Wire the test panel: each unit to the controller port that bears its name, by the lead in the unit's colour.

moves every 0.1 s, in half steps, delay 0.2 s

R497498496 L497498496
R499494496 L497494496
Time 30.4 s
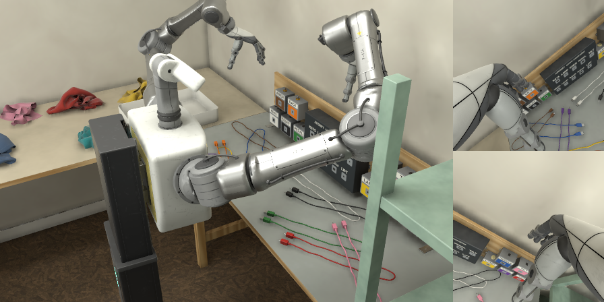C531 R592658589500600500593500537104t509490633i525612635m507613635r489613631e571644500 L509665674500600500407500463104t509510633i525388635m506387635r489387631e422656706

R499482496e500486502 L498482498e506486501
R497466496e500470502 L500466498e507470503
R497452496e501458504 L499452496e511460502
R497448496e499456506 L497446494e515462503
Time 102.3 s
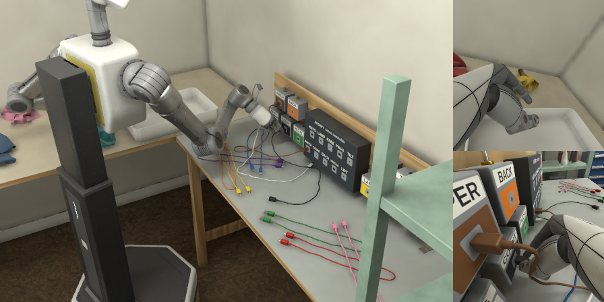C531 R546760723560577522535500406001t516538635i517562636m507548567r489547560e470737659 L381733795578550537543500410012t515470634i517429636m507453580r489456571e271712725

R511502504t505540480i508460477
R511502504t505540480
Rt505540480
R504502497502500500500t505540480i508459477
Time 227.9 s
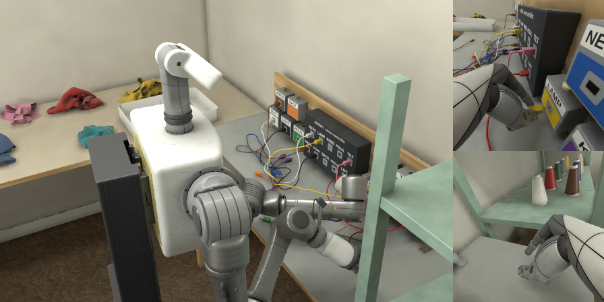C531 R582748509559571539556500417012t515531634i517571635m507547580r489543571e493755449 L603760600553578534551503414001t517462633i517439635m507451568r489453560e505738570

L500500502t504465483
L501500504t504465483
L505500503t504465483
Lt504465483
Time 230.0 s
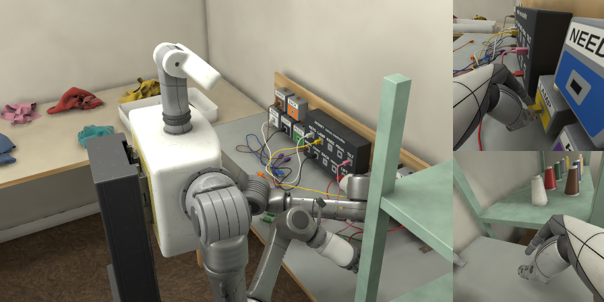C531 R582748509559571540556500417012t515531634i517571635m507547580r489543571e494755449 L606760601553578535552503414000t517461633i517438635m507451568r489453560e508735570

Lt504465482
Lt504464482
L496498499t504464482
Lt504464482
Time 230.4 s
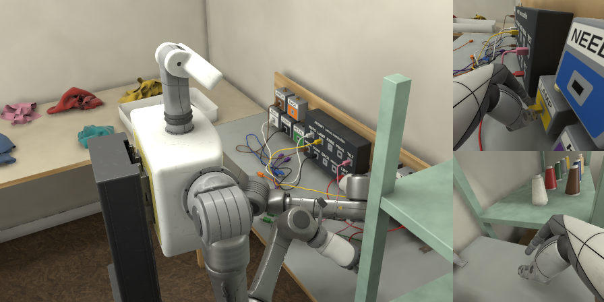C531 R582748509559571539556500417012t515531634i517571635m507547580r489543571e493755449 L606760602553578534552503414000t517462633i517439635m507451568r489453560e507736570

Lt504464482
Lt502481493i504520492
L498498500t500501500i500501500
L500498502i499500500
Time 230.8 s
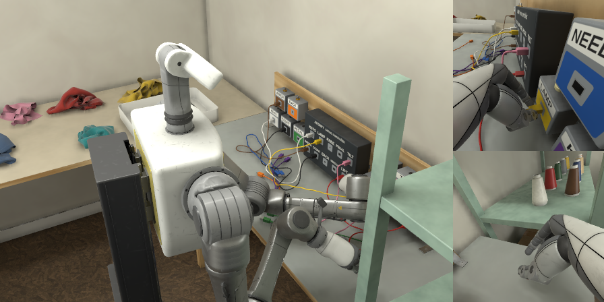C531 R582748509559571539556500417012t515531634i517571635m507547580r489543571e493755449 L606760602553578535552503414001t517462633i518438636m507451568r489453560e507736570

Li498500500
Lt500500499i499500499
Li500499499
L487490494t499504500i499495499m500500501e495502507
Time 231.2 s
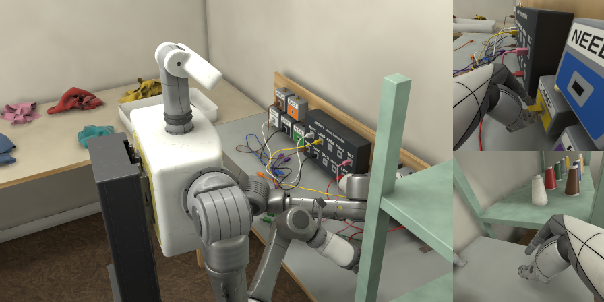C531 R582748509559571539556500417012t515531634i517571635m507547580r489543571e493755449 L606760602553578535552503414004t516464633i517436636m507451568r489453560e508736570

L469472487t499507501i499492500m500500502r500502505
L449458487500506500500t499505501i499494500m500501507r500501505
L432454494500520500500m500501505r500501506
L424456505498530500500m499501507r500501505
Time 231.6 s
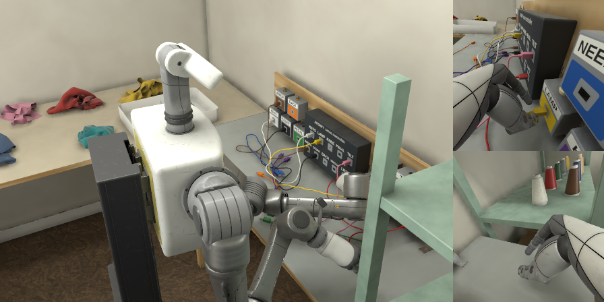C531 R582748509559571540556500417012t515531634i517571635m507547580r489543571e493755449 L600755600554578533550503413013t515470634i516429635m507452571r489455564e503739571

L421462514498534502500t500499500i500501500m499500506r500502505e415536549
L423468524498536502500e415528558
L424470532500536502500r500501502e411522562
L425472538500536502500m500500502e410514565
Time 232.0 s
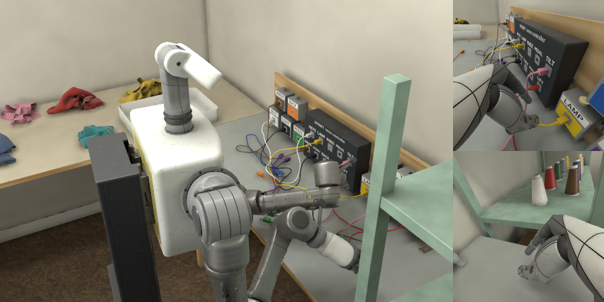C531 R582748509559571540556500417012t515531634i517571635m507547580r489543571e493755449 L584747602559578518528502404013t515470634i516429635m507453579r489456570e485747581

L426476541498536502500e408506567
L429480547498536502500m500500501e405498570
L432482553500536502500e401488572
L435486556500536502500e397478575
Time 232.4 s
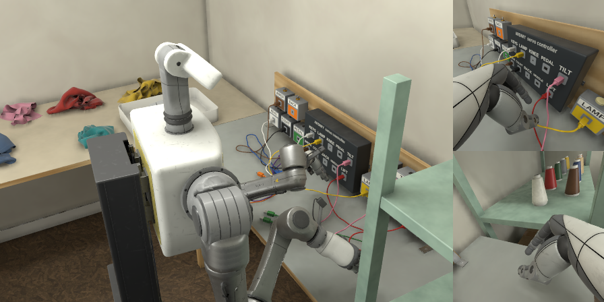C531 R582748509559571540556500417012t515531634i517571635m507547580r489543571e493755449 L569742610561579501501501400012t515469634i516429635m507453580r489457571e465748595

L437488560500536502500e394468578
L440492565500536502500e392458578
L443496569500536502500e391446574
L446500573500536500500e393434572
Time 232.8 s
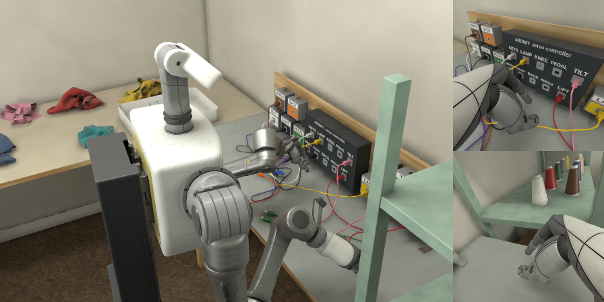C531 R582748509559571539556500417012t515531634i517571635m507547580r489543571e493755449 L556740622558581485474502404012t515469634i516429635m507453580r489457571e442742612

L448504574500536500500
L453508577500536502500
L459514580500536502500
L464520584500536502500
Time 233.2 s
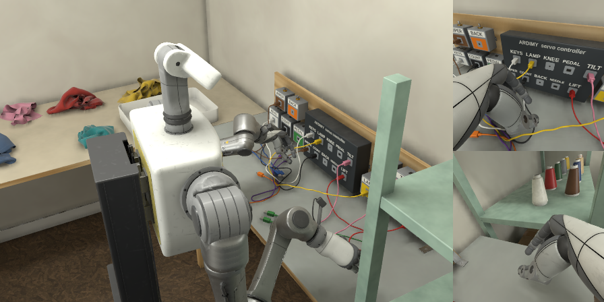C531 R582748509559571539556500417012t515531634i517571635m507547580r489543571e494755449 L545741638550581470448501415012t515469634i516429635m507453580r489457571e420726626

L467526587500536502500
L473530586500536502500
L478538585500534502500
L484544584502534502500
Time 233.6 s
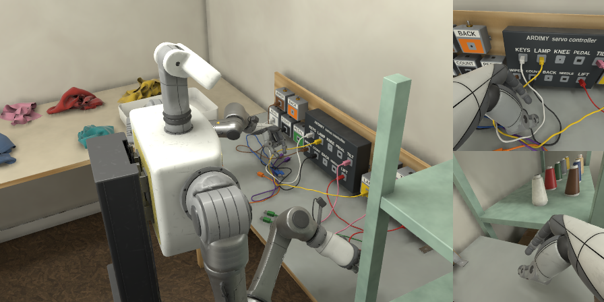C531 R582748509559571539556500417012t515531634i517571635m507547580r489543571e494755449 L537747655539582458426500432012t515469634i516429635m507453580r489457571e412702641

L488550583502532502500e558444543
L493548566502528502500e558508516
L498544537502522500500e547540500
L499530516502514500500
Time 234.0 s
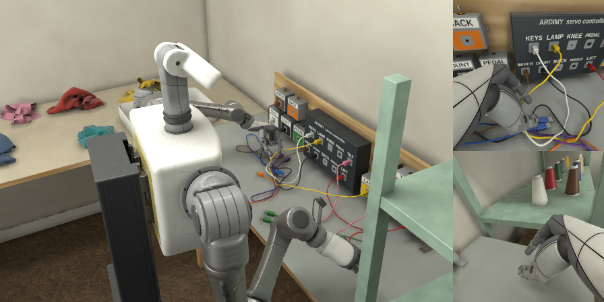C531 R582748509559571539556500417012t515531634i517571635m507547580r489543571e494755449 L535758671527582450412500452012t515469634i516429635m507453580r489457571e422690650

L499512504
hold
hold
hold
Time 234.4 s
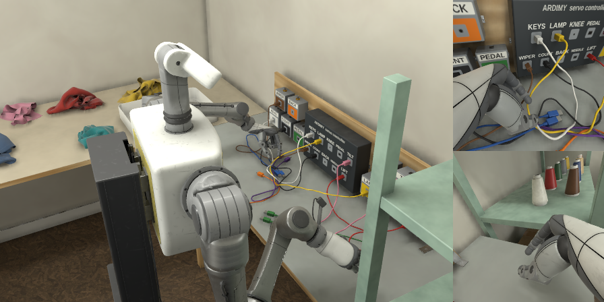C531 R582748509559571539556500417012t515531634i517571635m507547580r489543571e493755449 L535762674524583449410500457012t515469634i516429635m507453580r489457571e426695649

hold
L499496496
L499496494
hold
hold
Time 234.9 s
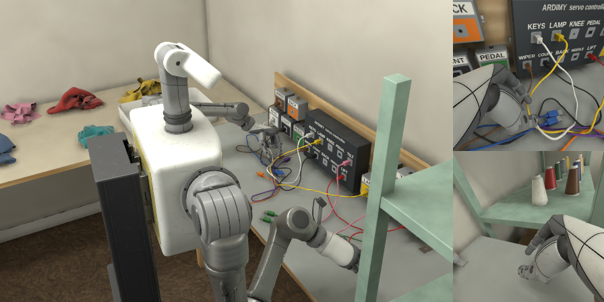C531 R582748509559571539556500417012t515531634i517571635m507547580r489543571e493755449 L535762674524583449410500457012t515469634i516429635m507453580r489457571e425694649

hold
L509504480500496500500
L519510460498492500500
L523516447496484499500
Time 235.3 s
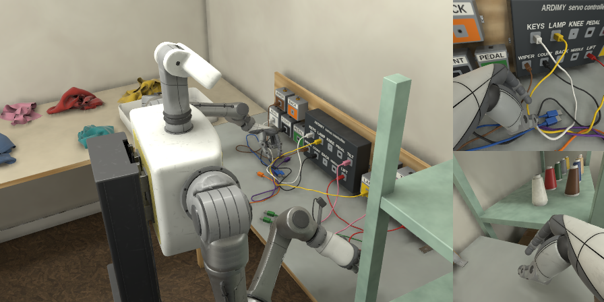C531 R582748509559571539556500417012t515531634i517571635m507547580r489543571e493755449 L536763672525583449410500456012t515469634i516429635m507453580r489457571e425694649

L522522443493478495500
L517524448493476493500
L515524459493476493500
L511524470495478495500
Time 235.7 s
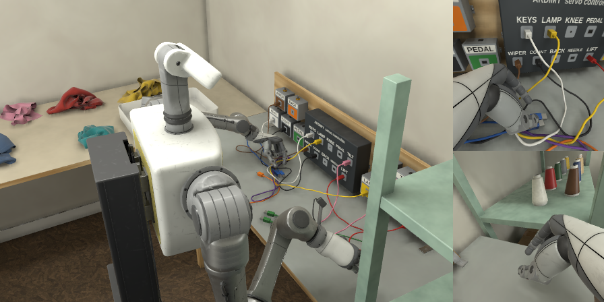C531 R582748509559571539556500417012t515531634i517571635m507547580r489543571e493755449 L541767662533580450417500444012t515469634i516429635m507453580r489457571e423698647

L506526479497484494500
L502526487497490496500
L503522491
L506514499
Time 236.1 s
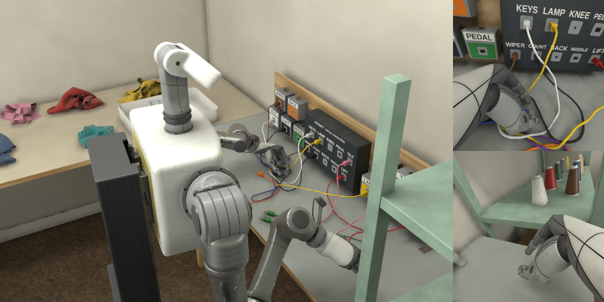C531 R582748509559571539556500417012t515531634i517571635m507547580r489543571e494755449 L543773657542577452425500434012t515469634i516429635m507453580r489457571e421711639

L511504504
L513500506
L511500506500502500500
L504500511500508500500t500500501r501500501
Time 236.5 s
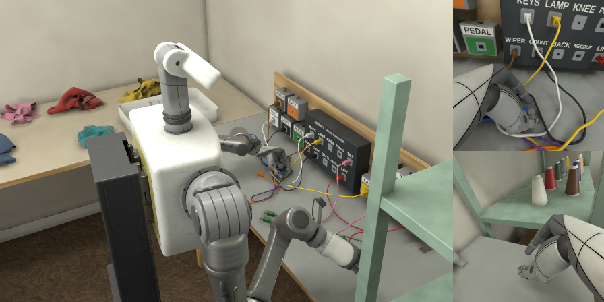C531 R582748509559571539556500417012t515531634i517571635m507547580r489543571e494755449 L545774658542577452425500434012t515470634i516429635m507453580r489457571e424712639

L497500519502512500500
L490502522502514500500
L485502521500514502500e522448533
L485502519500512502500e518466521
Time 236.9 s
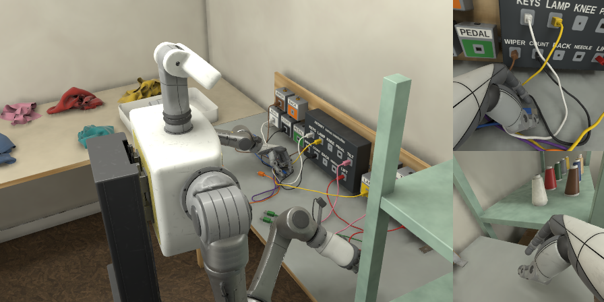C531 R582748509559571539556500417012t515531634i517571635m507547580r489543571e494755449 L545774661539577449420500440011t515468634i516429635m507453580r490457572e428704645

L488500514502510500500r499499500e510484510
hold
Lt500503500
L496500501
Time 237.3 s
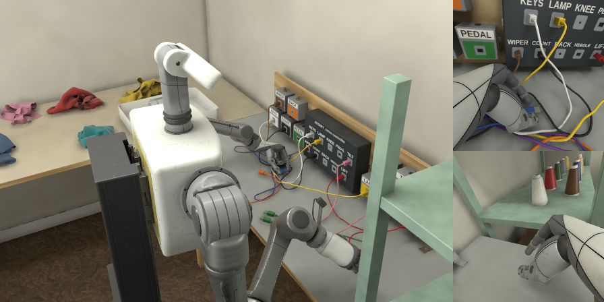C531 R582748509559571539556500417012t515531634i517571635m507547580r489543571e494755449 L543774664535577447416500445010t516467634i516429635m507453580r489456572e430699648

Lr500501500
Lt500504500
hold
Lt499504501
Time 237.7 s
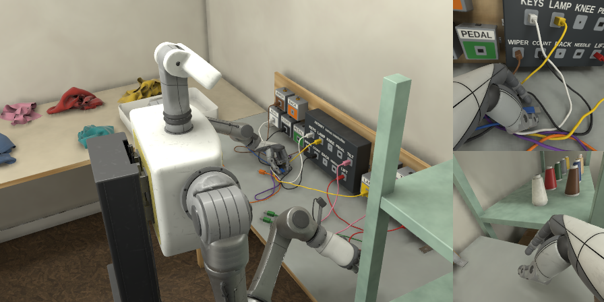C531 R582748509559571539556500417012t515531634i517571635m507547580r489543571e494755449 L543775664535577447416500445011t515468634i516429635m507453580r489457572e430699648

hold
hold
L496500503500504500500
L493500507500508500500r501499499
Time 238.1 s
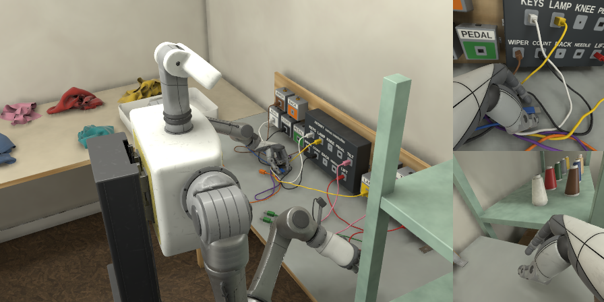C531 R582748509559571539556500417012t515531634i517571635m507547580r489543571e494755449 L543774664535577447416500445012t515469634i516429635m507453580r489457572e430699648

L492500510500508500500
L492500510500506500500
L492500510500506500500
L493500507
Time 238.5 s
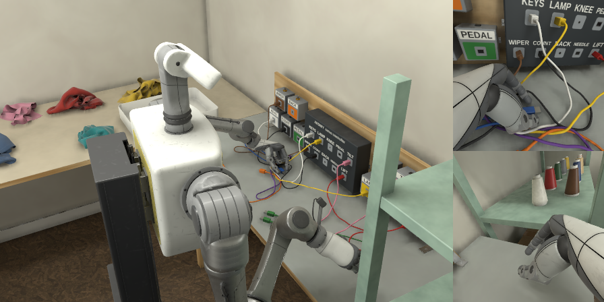C531 R582748509559571539556500417012t515531634i517571635m507547580r489543571e494755449 L542774666533577445414500449013t515470634i516429635m507453580r490456571e431701648

L494500503500504500500r499501500
hold
hold
L502500500509494506500
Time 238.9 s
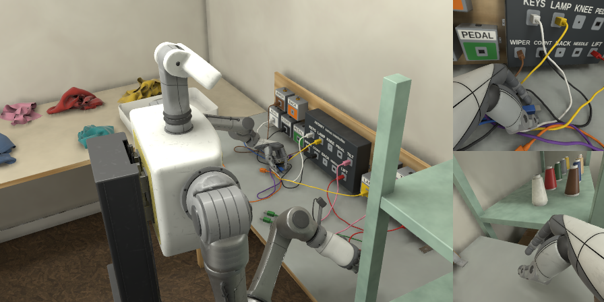C531 R582748509559571539556500417012t515531634i517571635m507547580r489543571e494755449 L542774667531577444413500451013t515470634i516429635m507453580r489457571e431702647

L508500501519486513500r500500501
L510500500521482513500
L514500498518482511500t501498499
L516500499516480507500t501496499
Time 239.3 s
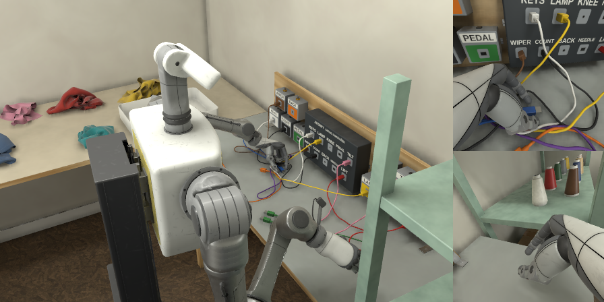C531 R582748509559571539556500417012t515531634i517571635m507547580r489543571e494755449 L543774668529584454417499444017t514474635i516429635m507453580r489457572e432695651

L515500503511476504500
L511498506506474501500t501497500
L509500506504476499500
L499500508502484500500t500498500
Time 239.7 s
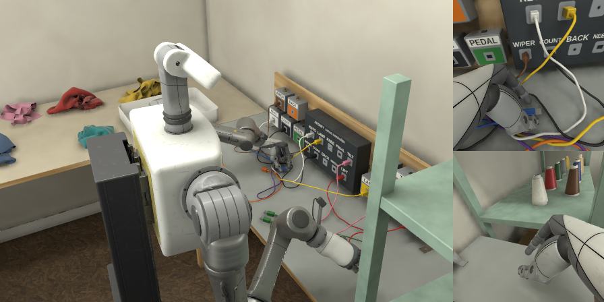C531 R582748509559571539556500417012t515531634i517571635m507547580r489543571e494755449 L546774669532588465427499432013t515470634i516430635m507453580r489457572e430706645

L489500508
L485500509
L483500507
L487498506e495488507
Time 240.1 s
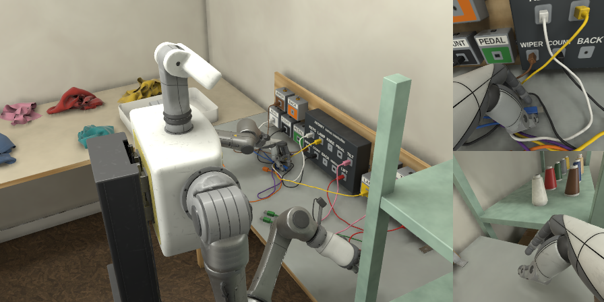C531 R582748509559571539556500417012t515531634i517571635m507547580r489543571e494755449 L546774671534588468432500427010t516468634i517430635m507453580r489457572e428709643

Li499499500e499490506
hold
Lt500501500
Lt500502500
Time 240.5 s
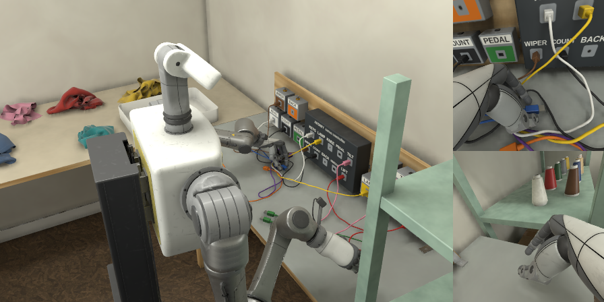C531 R582748509559571539556500417012t515531634i517571635m507547580r489543571e494755449 L544774672534589468432500427011t516468634i516430635m507453580r489457572e428708643

L498500498
Li499499501
Lt500501501
Lt500502501
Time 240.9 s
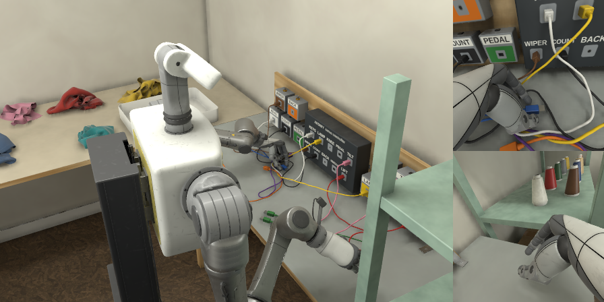C531 R582748509559571539556500417012t515531634i517571635m507547580r489543571e494755449 L544774672534589469432500427012t515469634i516429636m507453580r489457572e428708643

hold
hold
Li500500499
hold
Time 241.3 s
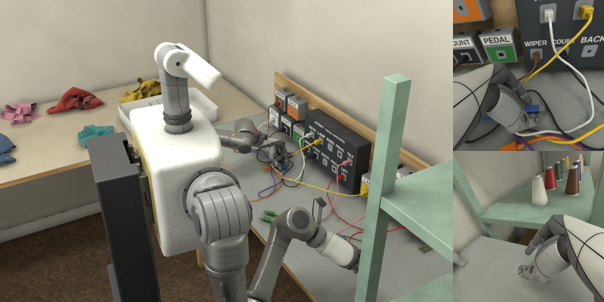C531 R582748509559571539556500417012t515531634i517571635m507547580r489543571e494755449 L544774672534589469432500427012t515469634i516429636m507453580r489457572e428708643

hold
hold
L498500500500514500500t500501500
L498500500498528500500t501496500i500503500
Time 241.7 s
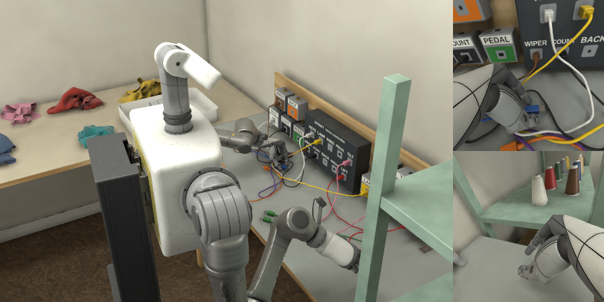C531 R582748509559571539556500417012t515531634i517571635m507547580r489543571e494755449 L544774672534589468432500427011t515469634i516430635m507453580r489457572e428708643

L499500504498532500500i500504500
L497500507500530500500t501496500
L495498507502518500500t501495500i501504500
L495498505500508500500i501504500
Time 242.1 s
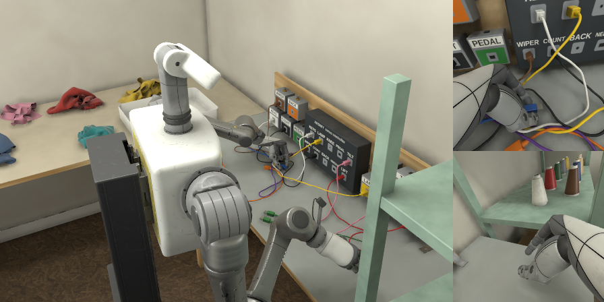C531 R582748509559571539556500417012t515531634i517571635m507547580r489543571e494755449 L544774672527588461418500443006t516465634i517433635m507453580r489457572e434693652

L496498499500502500500t500496500i500504500
L498498498t501494498i501507498r500500499
Lt502479492i503522492m500500497r500500497
L500494498t504466484i506534483
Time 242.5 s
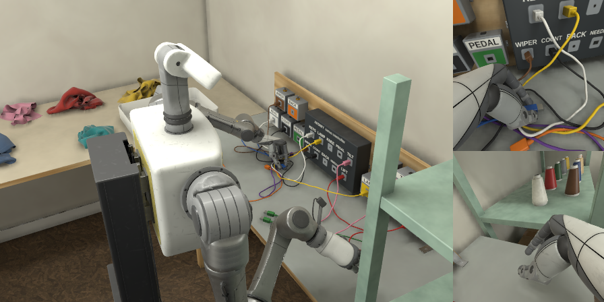C531 R582748509559571539556500417012t515531634i517571635m507547580r489543571e494755449 L543774673526588461416500445002t516462634i517435636m507453580r489457572e435690653

L496476501t504465483i507534482m500500496r500500497
L490452500500498500500t503473489i505526488m500500497r500500497
L483428485500490500500t502481494i503519493m500500497r500500497
L482412467500478500500t502481493i503519492m500500497r500500497
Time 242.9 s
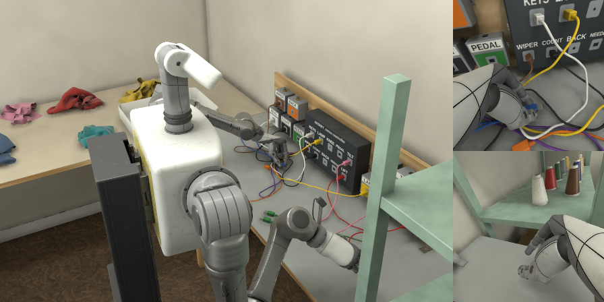C531 R582748509559571539556500417012t515531634i517571635m507547580r489543571e494755449 L543770674526588461417500445000t517461634i517437635m507453576r489457568e433686654

L485410448500468500500t502476491i504524490m500500497r500499497
L491416439500464498500t503472488i505528487m500500497r500499497
L499430435500462498500t504469486i506531485m500500497r500499497
L507442436500460500500t504466483i505534482m500500497r500499497
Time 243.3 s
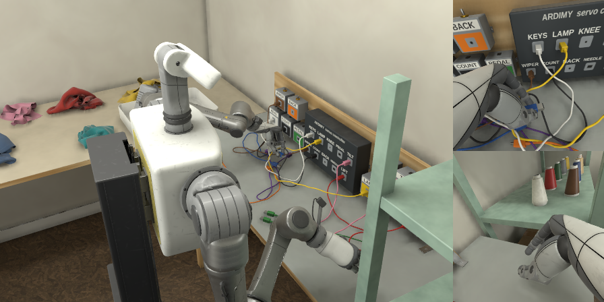C531 R582748509559571539556500417012t515531634i517571635m507547580r489543571e493755449 L540752665533588467430500429000t517461634i519437636m507453572r489456564e419689650

L511454437500460500500t505462481i507537480m500500497r500499498
L516464438500460498500t505462481m500499497r500499499
L520474440500460498500t505463481r500498499
L524480443500460500500t505463481
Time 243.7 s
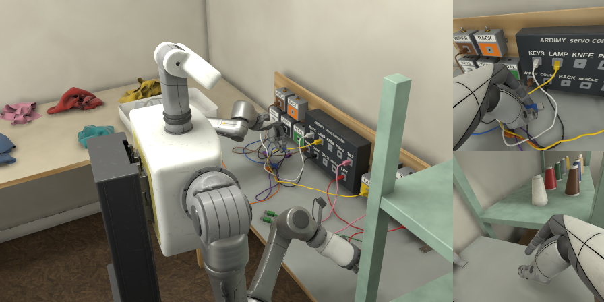C531 R582748509559571539556500417012t515531634i517571635m507547580r489543571e494755449 L542742653542588479454501411000t517460634i517437635m507452568r489455561e420703644

L529488446500462500500t505463481
L534494449498462500500t505463481i508537479e591560476
L536500453498460502500t505463481
L539506459500460502500t505463481
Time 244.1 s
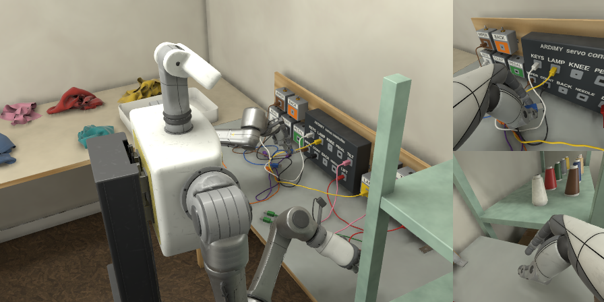C531 R582748509559571539556500417012t515531634i517571635m507547580r489543571e494755449 L548739643547588492482500402000t517460634i517437635m507451568r489453560e435718638

L544512462500462502500t505463481
L547518465500462500500t505463481
L548522471500460500500t505463481
L551528477500460502500t505463481e597526450
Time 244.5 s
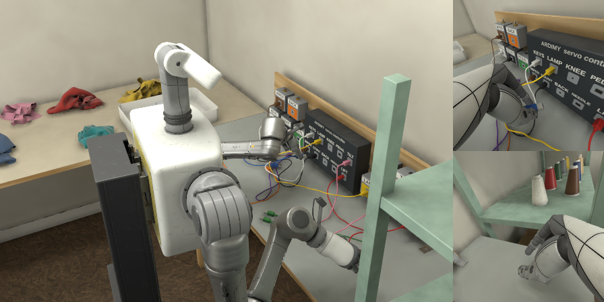C531 R582748509559571539556500417012t515531634i517571635m507547580r489543571e494755449 L557742636548588505511500401000t517460634i517437635m507451568r489453560e456729629

L554534484500462502500t504466483i507535482e593516451
L555538490502462500500t503469486i506531485e587512450
L557544498502468500500t503475490i505526489
L554546507500478500500t503471487i505530486
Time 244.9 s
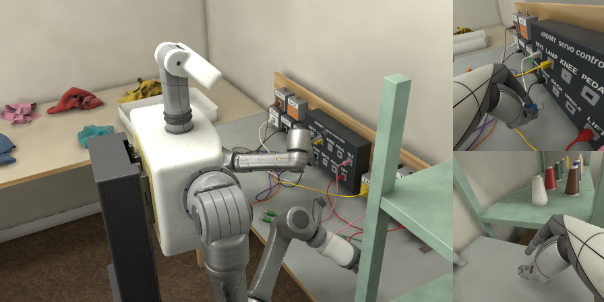C531 R582748509559571539556500417012t515531634i517571635m507547580r489543571e493755449 L569749634544588519539500408000t517460634i517437636m507451568r489453560e476733618

L543540511500488500500t504468485i507533484
L528528509t504464482i507536480
L513514506t504463481i507538479
Lt505463481
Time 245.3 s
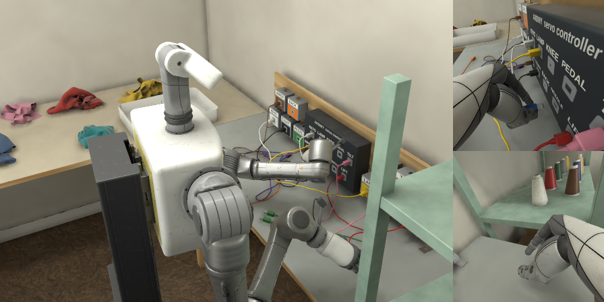C531 R582748509559571539556500417012t515531634i517571635m507547580r489543571e493755449 L578758636541588524549501413000t517460634i517437636m507451568r489453560e486733613

Lt504466483i507535481
Lt503473489i505528487m500499499r500500499
L502498498t501481493i503520492
L513498504500494498500t501483494i503519493
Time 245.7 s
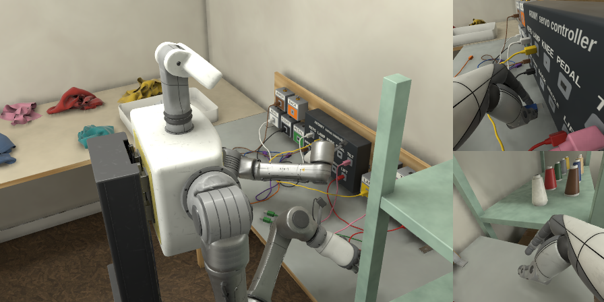C531 R582748509559571539556500417012t515531634i517571635m507547580r489543571e493755449 L579759637541588524549500413000t517460634i517437636m507451567r489453560e486733613

L522498508500490498500t501482494
L520498509500494498500t501482493m500501501r500500501
L511498504t501481493
L502498502t501481493
